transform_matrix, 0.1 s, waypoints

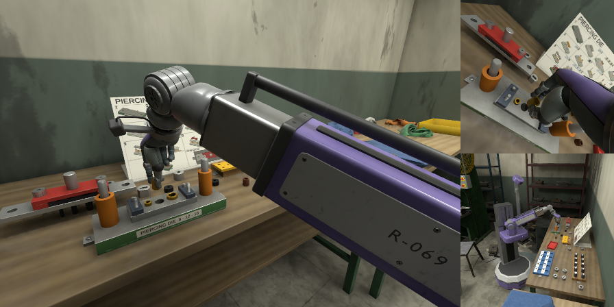R 314 573 105, 0 0 -100, 74 68 0, 15, tips 15 32 122, 24 62 123, 6 63 123, -8 30 74, -18 31 67. Base. Camera -102 337 323, 93 14 -33, 15 -99 0
matrix: -0.676 0.737 0.002 0.314 0.737 0.676 0.002 0.573 0.000 0.003 -1.000 0.105; gripper: 0.015; thumb: 0.015 0.032 0.122; index: 0.024 0.062 0.123; middle: 0.006 0.063 0.123; ring: -0.008 0.030 0.074; little: -0.018 0.031 0.067
base: 0.000 0.000 0.000

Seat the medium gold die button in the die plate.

matrix: -0.669 0.743 0.002 0.316 0.743 0.669 0.002 0.573 0.000 0.002 -1.000 0.105; gripper: 0.000; thumb: 0.016 0.038 0.120; index: 0.023 0.061 0.123; middle: 0.007 0.062 0.122; ring: -0.008 0.030 0.072; little: -0.017 0.031 0.067
base: 0.002 0.000 0.000
